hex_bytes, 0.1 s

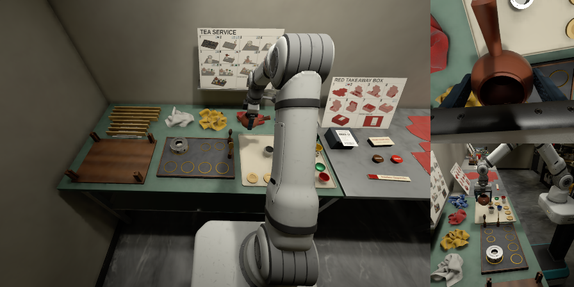R 172 607 638, 0 100 0, -12 0 -99, 89. Base. Camera 806, 0 78 63, 100 0 0

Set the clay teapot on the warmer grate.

6DE83081A800800800494800800800
